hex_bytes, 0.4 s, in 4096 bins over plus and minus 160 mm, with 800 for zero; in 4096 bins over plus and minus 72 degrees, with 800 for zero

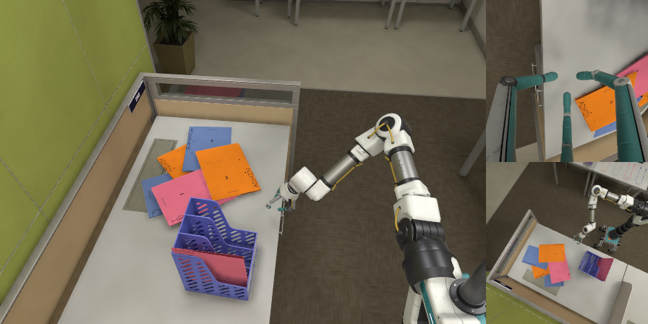R 87 1362 969, -34 91 24, -75 -41 51, 40, tips 0 -26 200, 23 13 199, -23 14 200. Base. Camera 1452, -3 74 67, 100 4 0

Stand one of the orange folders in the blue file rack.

790B8E9C46937578CEC59800800800800800800800800800800800800
